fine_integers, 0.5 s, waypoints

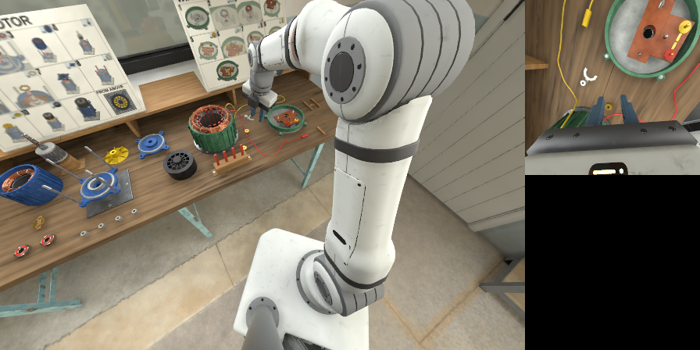R 512 349 873, 12 14 -98, -31 -93 -18, 29. Camera -10 170 1316, 51 16 -84, 29 -96 0
51171,34890,87289,-29339,4873,-1493,2854

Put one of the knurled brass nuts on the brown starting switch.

48173,38575,85689,-29440,11146,-91,2854
